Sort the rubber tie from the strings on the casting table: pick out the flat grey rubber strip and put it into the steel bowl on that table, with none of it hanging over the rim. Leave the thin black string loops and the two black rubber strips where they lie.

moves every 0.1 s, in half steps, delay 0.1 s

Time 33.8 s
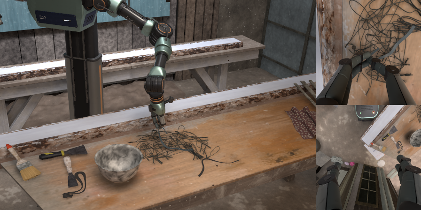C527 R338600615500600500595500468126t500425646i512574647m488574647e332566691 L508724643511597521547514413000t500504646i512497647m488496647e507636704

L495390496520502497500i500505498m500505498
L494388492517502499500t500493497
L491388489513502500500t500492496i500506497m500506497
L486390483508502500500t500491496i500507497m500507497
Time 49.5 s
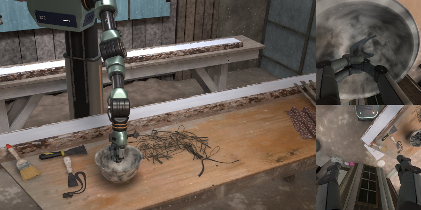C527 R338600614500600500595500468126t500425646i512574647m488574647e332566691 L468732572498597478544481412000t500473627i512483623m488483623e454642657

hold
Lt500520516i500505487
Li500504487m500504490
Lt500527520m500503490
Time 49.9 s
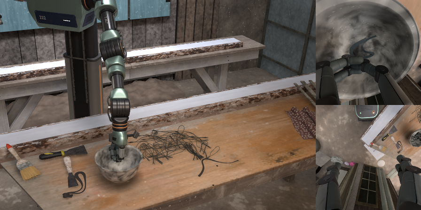C527 R338600614500600500595500468126t500425646i512574647m488574647e332566691 L468732572498597478544481412000t500472624i512482621m488482621e454642657

Li500504487
Lt500527520i500503488m500503490
L498486506502500501500m500502490
L498470506506502502500i500502487
L500448506508504502500t500528521m500501490
L498426508512506503500i500502488
L497410512513508506500i500501488m500501491
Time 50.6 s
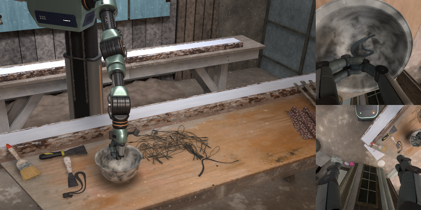C527 R338600614500600500595500468126t500425646i512574647m488574647e332566691 L468727572497598481543484411000t500472624i512482620m488482621e455641657

L496400513513508506500t500529522i500502487m500500491
L497400518513510504500i500501488
L492406519512510503500t500530522i500500488
L492416519510510501500m500500490
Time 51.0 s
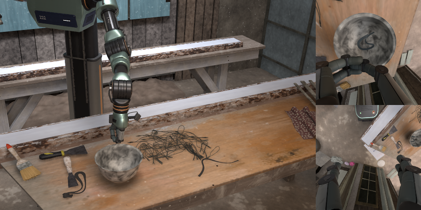C527 R338600614500600500595500468126t500425646i512574647m488574647e332566691 L467708574493599490537494407000t500472623i512481620m488482620e460642659

L492430521506510500500i500500488
L494446519503508497500m500500491
L495462515501508496500
L497478512i500500489
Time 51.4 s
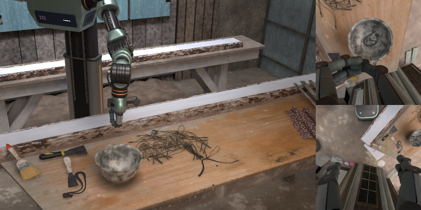C527 R338600614500600500595500468126t500425646i512574647m488574647e332566691 L466693578494600496530498405000t500471622i512481620m488481620e463642660

L498488508t500531523
Li500502488
L497498503498500499500i500500489
hold
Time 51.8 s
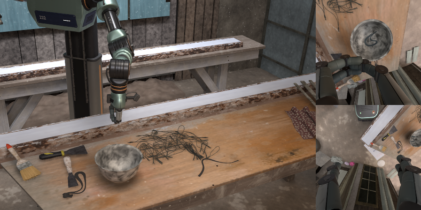C527 R338600614500600500595500468126t500425646i512574647m488574647e332566691 L466691578494600496529498404000t500471622i512481620m488481620e464642660

Li500502488
Li500500489
Lt500534524i500498495m500499495
Lt500547529i500490509m500490510
Lt500580532i500467525m500467525
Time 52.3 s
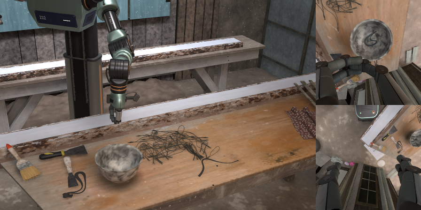C527 R338600614500600500595500468126t500425646i512574647m488574647e332566691 L466691578494600495529497404000t500472623i512481620m488481620e464643661

Lt500596524i500450525m500450525
Lt500593517i500440516m500445516
Lt500547492i500465502m500470503
Li500486498
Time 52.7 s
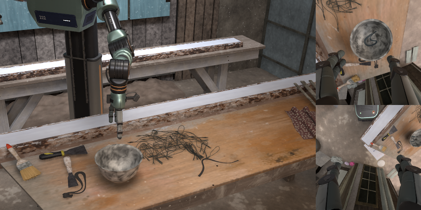C527 R338600614500600500595500468126t500425646i512574647m488574647e332566691 L466691578494600495529497404115t500563651i512430647m488432647e464643660

Lt500510495m500495499
Lt500507497i500501500
Lm500498499
Lt500501500m500500501
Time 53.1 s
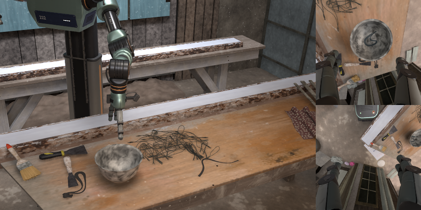C527 R338600614500600500595500468126t500425646i512574647m488574647e332566691 L466691578494600495529497404126t500577646i512424646m488424646e464643660

Li500501500m500501500
Lt500498501i500501501
Lt500499500m500501500
Lt500499500
Li500502500m500501500
Lt500499499i500501500
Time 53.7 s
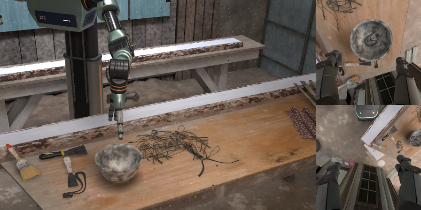C527 R338600614500600500595500468126t500425646i512574647m488574647e332566691 L466691578494600495529497404126t500576646i512425647m488425646e464643660

hold
hold
hold
hold
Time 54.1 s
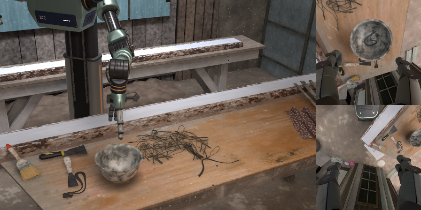C527 R338600614500600500595500468126t500425646i512574647m488574647e332566691 L466691578494600495529497404126t500575645i512426647m488426646e464643660

done
